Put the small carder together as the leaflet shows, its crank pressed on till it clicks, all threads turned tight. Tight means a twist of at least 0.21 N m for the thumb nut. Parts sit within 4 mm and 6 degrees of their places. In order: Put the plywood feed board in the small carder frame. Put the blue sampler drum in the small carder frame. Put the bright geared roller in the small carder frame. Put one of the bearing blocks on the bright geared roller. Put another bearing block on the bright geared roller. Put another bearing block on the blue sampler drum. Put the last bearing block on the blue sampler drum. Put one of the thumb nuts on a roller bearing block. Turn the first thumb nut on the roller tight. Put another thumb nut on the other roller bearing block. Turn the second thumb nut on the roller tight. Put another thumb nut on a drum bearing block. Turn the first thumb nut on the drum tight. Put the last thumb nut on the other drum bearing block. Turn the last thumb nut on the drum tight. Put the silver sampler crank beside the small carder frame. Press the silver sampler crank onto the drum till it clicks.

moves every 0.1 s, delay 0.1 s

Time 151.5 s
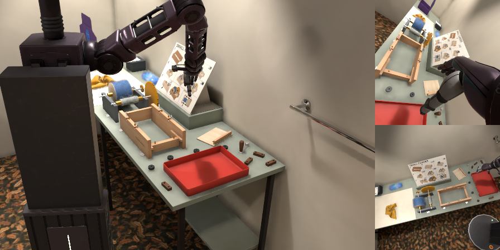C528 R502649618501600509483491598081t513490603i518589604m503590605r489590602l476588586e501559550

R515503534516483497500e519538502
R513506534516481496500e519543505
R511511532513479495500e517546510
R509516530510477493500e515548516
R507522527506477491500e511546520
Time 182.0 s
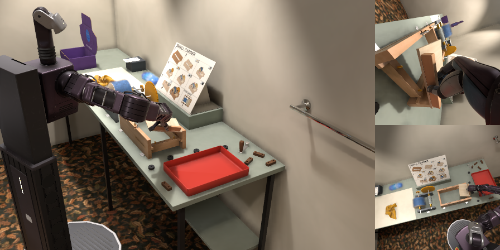C528 R476705636534587536451484585007t516526605i518546606m505545604r491536547l482535543e455639547

Rt499517494m500494497
hold
hold
hold
R499498501
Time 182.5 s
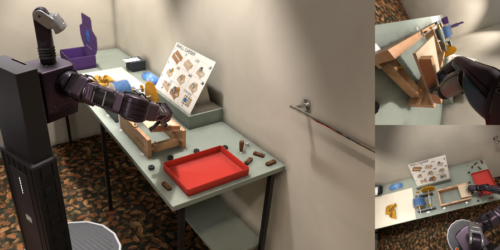C528 R476705636534587536451484585007t514526605i518545606m506546604r491536547l482535543e455639546

hold
Rt500517495i499488495m499494498
hold
hold
R499501501501500498500
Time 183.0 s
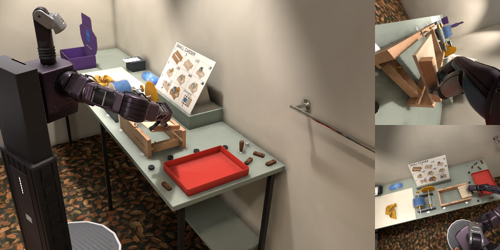C528 R476705636534587536451484585008t512525605i520543605m506547605r491536547l482535543e455639546

R499503501502500496500t502518494m499492496
R498505501503500494500
R497506501504500492500
R497506502505500491500
R497506502505500491500
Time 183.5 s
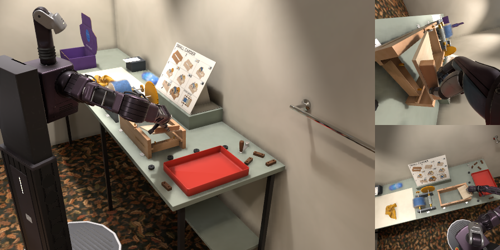C528 R476707636542582540449484585007t511525605i520543605m506547605r491536547l482535543e454640546

R497505502503500493500
R498504501502500494500
Rt504518494
hold
hold
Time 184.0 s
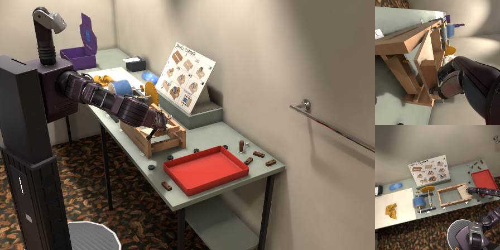C528 R476709636549575544448486584007t512525605i520543605m506547605r491536547l482535543e454642545

hold
hold
hold
R499498501
hold
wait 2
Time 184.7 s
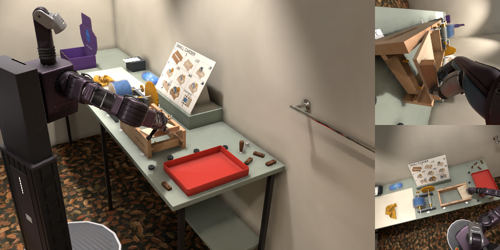C528 R476709636549575544448485584007t512525605i520543605m506547605r491536547l482535543e454642545

R499499502499502501500
R498500503498504502500
R498501504498504502500
R498500505498504502500
R499500505499506502500
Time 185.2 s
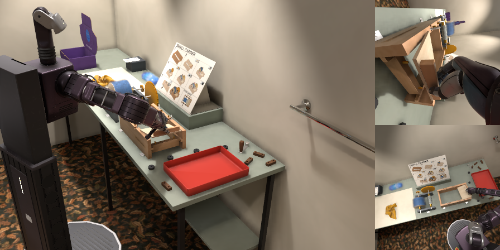C528 R476709637549577540452486586007t512525605i520543605m506547605r491536547l482535543e455639547

R500501504500509501500
R501501503501508500500
R502501503501506500500
R501503502501503500500
R500504501502500499500
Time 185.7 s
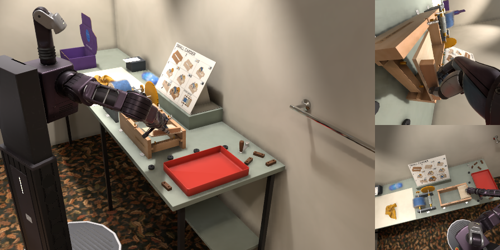C528 R477710638552578535462485591008t512525605i520543605m506547605r491536547l482535543e457640549

R499505501503499498500t504518494
R499505501503499498500
hold
hold
hold
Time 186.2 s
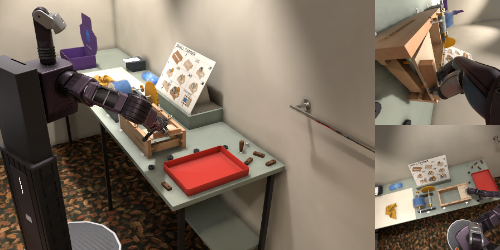C528 R476712637554575538461482590008t512525605i520543605m506547605r491536547l482535543e456642548

R499502501500500499500
R499504501501500499500
R499506501502500499500
R499507500503500500500
R499509500504500500500
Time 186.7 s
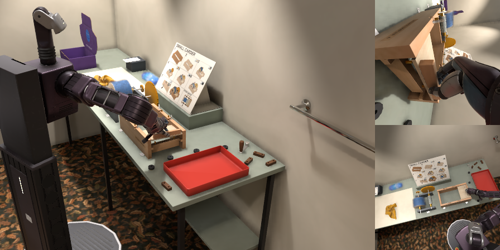C528 R476714637554574540461481590008t512525605i520543605m506547605r491536547l482535543e457643548

R499509500504500499500
R498507501503500499500
R498504500
R498502501501500500500
hold
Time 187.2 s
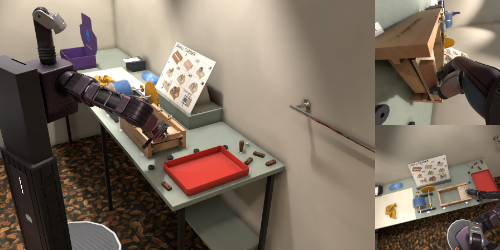C528 R476717637555572543460477589008t512525605i520543605m505547605r491536547l482535543e457645549

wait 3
R499500501
hold
R499501501
hold
hold
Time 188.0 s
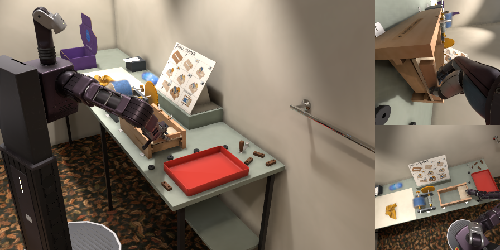C528 R476718637555571544460476589008t512525605i520543605m505547605r491536547l482535543e457645549

hold
R498500500t505518494
R498501500501500499500
R498503500
R499504501
R499505501
R499505501
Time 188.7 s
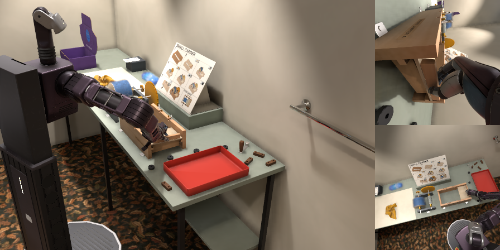C528 R476719637555570544460476588008t513525605i520543605m505547605r491536547l482535543e458646550

R499505501
R499504501
hold
hold
R499500501t503513496i497492496m500494497
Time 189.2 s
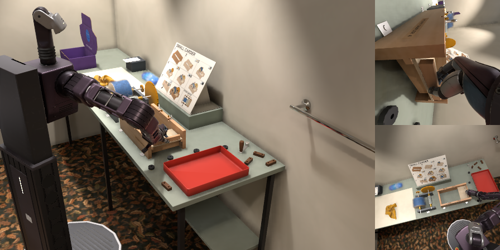C528 R476721637555570544460476588008t513525605i520543605m505547605r491536547l482535543e458648550

R499498501t501505499i499497499m500498499
R499496501t500499500i500501500m500501500
R499492501t500497500i501503500m500503500
R498482502t500495500i500506500m500505500
R497473504t501487499i500522500m500516499r500500503l501498502
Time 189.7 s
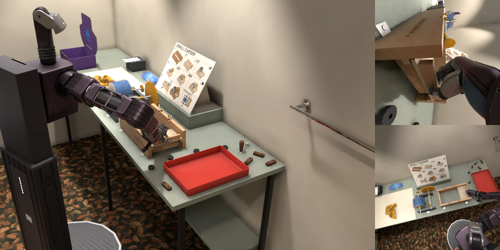C528 R476719637555571544460476588012t512522605i521545605m506549605r491536547l482535543e457645549

R490469515t500490499i500516500m499513500r500499503l500499502
R482470528t500496499r500498506l500498505
R475474539t500502500r500500504l500499503
R473478543r500500503
R471481545500501500500r500500502l501500501
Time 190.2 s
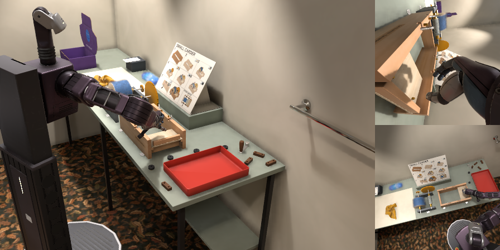C528 R469705648555570544460476588035t513515604i521562605m505563605r491534553l482533547e459647552

R470481550499502500500r500500502l501500501
R469481554498504503500
R472483553496509507500i499500500r500500501l500500501
R476485548495515510500l500500502
R480486545495519513500r500499501
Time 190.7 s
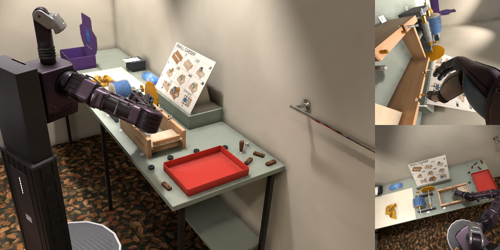C528 R455697672555575537470477592034t513516605i520562605m505563605r491534555l482533549e467666578

R483488541495520515500
R486490535496520515500e501504564
R487491530497518514500e507471556
R491491530499519514500e510444552
R494491532500522516500e505435551
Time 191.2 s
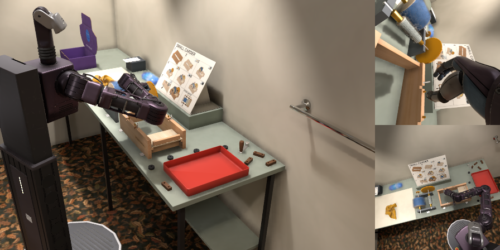C528 R447692690542589515507481598034t513516605i520562605m505563605r491534555l482533550e469661610

R496491534501524517500e497449546
R497491535502523517500e491467540
R505495538502518513500e489476533
R517501542501510508500e489476529
R523507535501504503500
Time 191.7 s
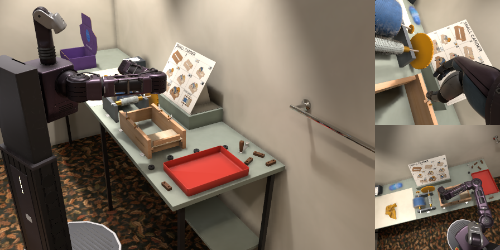C528 R447689707521598505545486588034t513516605i520562605m505563605r491534555l482533550e465642629

R519513519e497497508
R511512505e500502500
R504506500
hold
hold
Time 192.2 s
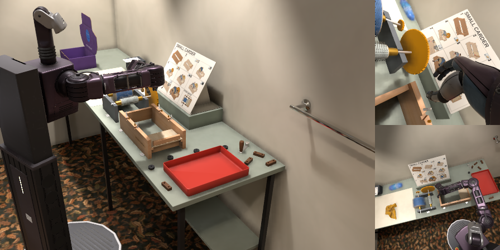C528 R454694714520598505547486587034t513516605i520562605m505563605r491534555l482533550e464642631

hold
hold
hold
R498499499
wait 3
B499503499
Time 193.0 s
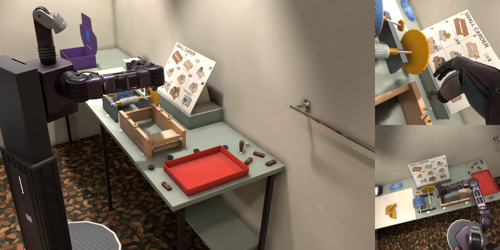C528 R454694714520598505546486588034t513516605i520562605m505563605r491534555l482533550e464642631

B498510496
B496520491
R496499501 B493530486
B491540482
B490549479
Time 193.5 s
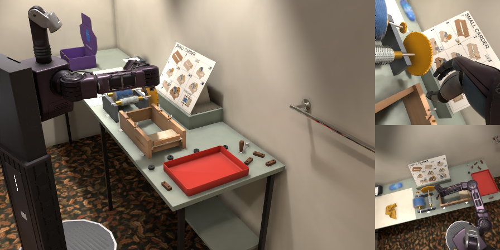C528 R447694716520598504550486586034t513516605i520562605m505563605r491534555l482533550e454642633

B489556476
B487561474
B487565472
B486568470
B486569470
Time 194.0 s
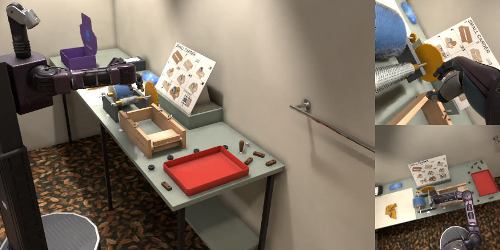C528 R428694722520598502558486581034t513516605i520562605m505563605r491534555l482533550e427642638

B486569470
B487567471
B487563472
B488557475
B489551478
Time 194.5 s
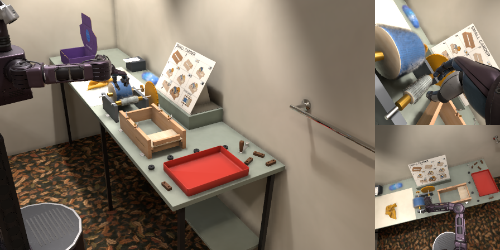C528 R409694731521598500566486574034t513516605i520562605m505563605r491534555l482533550e400642647

B491543481
B493535485
B495525489
B497515494
hold
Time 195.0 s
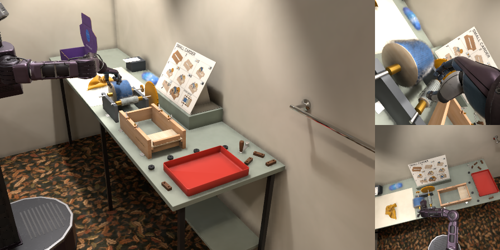C528 R400694736521598499569486571034t513516605i520562605m505563605r491534555l482533550e387642653

hold
hold
hold
hold
hold
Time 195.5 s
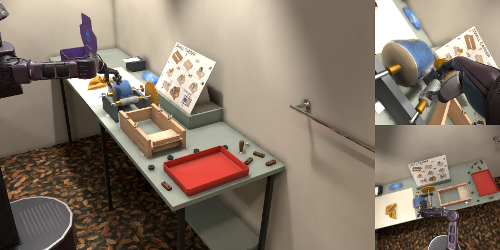C528 R401694736521598499569486571034t513516605i520562605m505563605r491534555l482533550e387642653

Rt499497500i500506500m500502500
Rt499483500i500521498m500513500r500500507l500499503
Rt499467495i499534493m500530496r498515532l500503520
Rt499460488i498539486m499537491r497550541l496527537
Rt500468485i498527488m498533488r496575524l492562526
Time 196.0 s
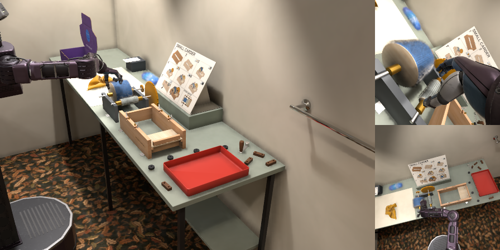C528 R401694736521598499569486571081t512487602i519594600m505589602r490545586l482535570e387642653

Ri499516490r499561505l491567503
Rt501493494m499511493r501535490l496547486
Rt501498497r502512493l500517487
Rl501507493
R499494505500502501500t500500499l500504495
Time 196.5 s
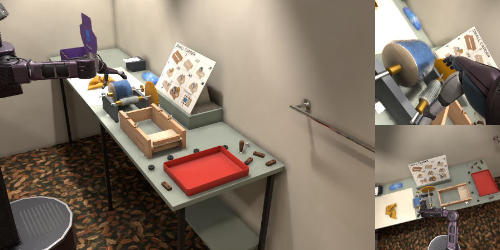C528 R401694736521598499569486571081t513469590i518610590m503610591r490610588l474602573e387642653

R499488511500504503500
R499483525501507506500
R500483540501510508500
R501490551501513510500
R501498553502514510500
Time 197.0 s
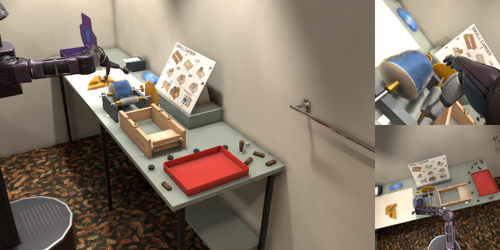C528 R401688750509600498579494561081t513469589i518610590m503610591r490611588l474605570e382640668

R500507541502511508500
R500510525502508505500
R500509511
R500504504501502501500
hold
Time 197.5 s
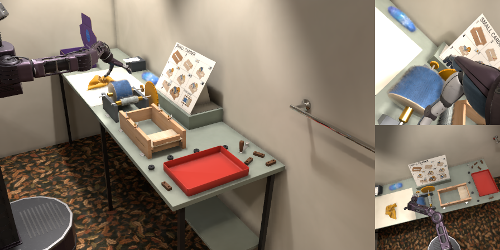C528 R401691762500600499586500550081t513469589i518610590m503610591r490611588l474605570e375644682

hold
R498505499
R499511499
R499516498e500507499
R499518499e500507500
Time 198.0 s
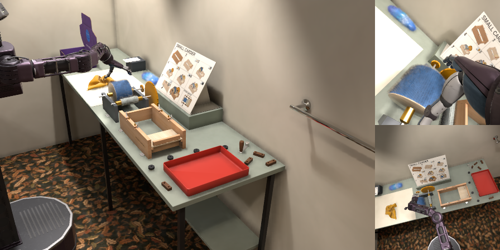C528 R401695762500600500586501550081t513469589i518610590m503610591r490611588l474605570e375646682

R499517499e499508500
R499515500e499510501
R499509500e499504500
R498508500
hold
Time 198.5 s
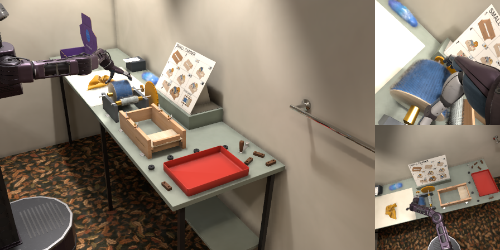C528 R401701761500600500586500550081t513469589i518610590m503610591r490611588l474605570e375648682

hold
hold
R499500500t500502503i500495504m500495504r500496504l501497504
R499501500t500505504
Rt500504504m500495504r500495504
Rt500503503i500496504m500495504r500494504l502496504
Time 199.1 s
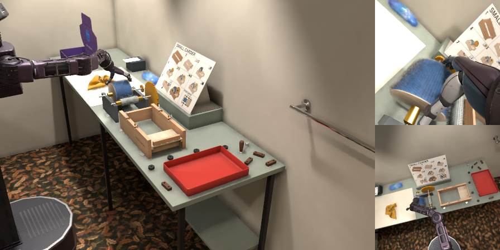C528 R401702761500600500586500550081t513473593i518605593m503606595r490607591l475603573e375649682

Ri500496503m500495503r500494504l501496505
Rt500501501i500495504m500495504l501496504
Rt500503501i500494504m500495503r500496503l501496504
Rt500504502i500499500m500496503r500496503l500495504
R498500500m500499500r500496503l500495504
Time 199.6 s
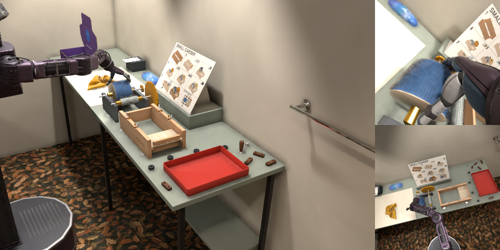C528 R401702762500600500586500550081t513476595i518601597m503600599r490600596l477596580e375649682

Rr499500500l500496503
Rt500502502i500501500r500500499l500495504
R498501500t500503502i500502499l500495503
R498501500t500504502m500500501l500495503
Rt500504502m500500501r500501500l500495503
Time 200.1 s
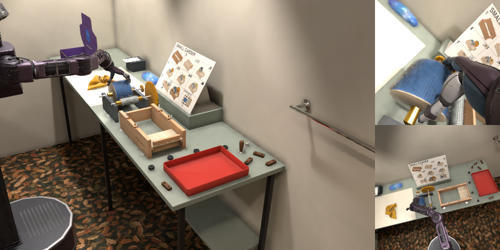C528 R401702762500600500586500550081t513481599i518603595m503601599r490600596l476590584e375649682

R498501500t500503502m501500500l500497502
R498502500m500499500l501497502
Rt500502501
R498502500l501496502
Rt500501500i500498502m500498501r500498501l501504497
R498502501t500511503i499493504m500495502r500497501
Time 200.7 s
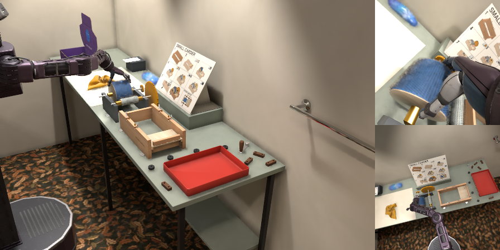C528 R401703761500600500587500550081t513485601i518603595m503601599r490602596l475590585e374649682

R498502501t501525505i499486506m500491503r500495502
Rt501533504i499483506m500489502r500495502
Rm500489502r500495502l500499501
Ri500484506m500488503r500494502l500497502
hold
R499502499500500500500
Rr500496502
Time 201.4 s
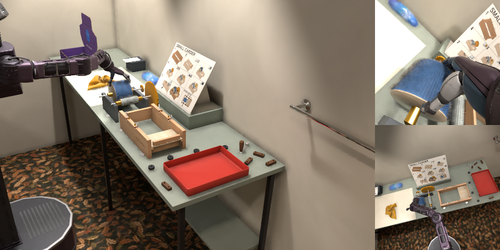C528 R401703762500600500586500550081t513491602i518600597m503599600r489599596l476592583e374649682

hold
R498501500
R498498500
R498494500t499528502r500495502l500498501
R498489499
R498485499
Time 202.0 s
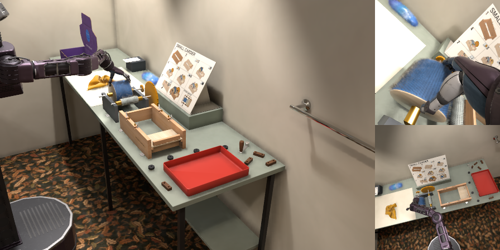C528 R401702762500600500586500551081t513491602i518599598m503598600r490599597l476591583e375649682

R499484500
R499488500
R499490500i499487505m501489502r501495502
hold
hold
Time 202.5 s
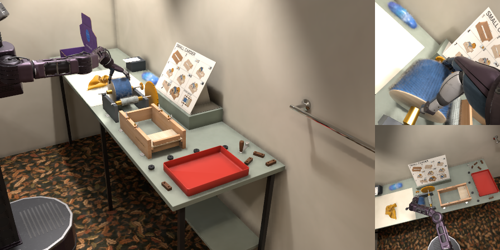C528 R401698762500600500586500550081t514490602i518599598m503598600r490598597l476591583e375647681

hold
R498492499t497529502i500487505
R498484499
R500469496
R504456491
R511450478l501502499e511464479
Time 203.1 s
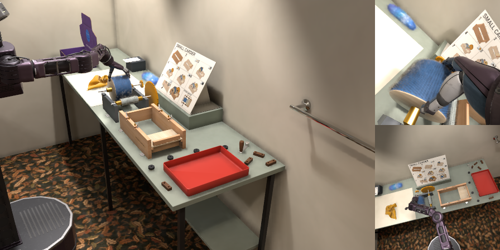C528 R402691761500600500586500550081t513490602i518599598m504598600r490598597l476590584e377642679

R518451465e514456467
R525460452e517464455
R529471445e517479450
R531483442e515491446
R532491440e512497445
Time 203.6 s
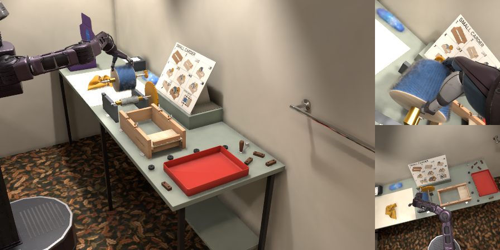C528 R413673741500600500586500550081t513490602i518599598m504598600r490598597l476593582e385628658

R532498440e509502447
R532502441e505506448
R532507442
R532512443
R531519444
